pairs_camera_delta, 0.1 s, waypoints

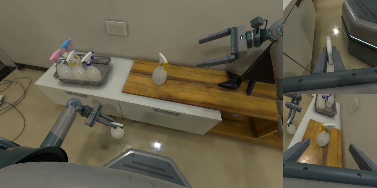R 280 -196 581, -74 6 67, 23 -91 33, 128. L -160 189 760, 80 48 35, -22 78 -58, 16. Camera 976, 0 -59 -80

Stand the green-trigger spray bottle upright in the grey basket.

R: position x=+0 y=+1 z=+1 rotation rx=+0.2 ry=-0.1 rz=+0.4 | L: position x=-2 y=-12 z=-11 rotation rx=+0.0 ry=-0.1 rz=+0.0 grip=-16
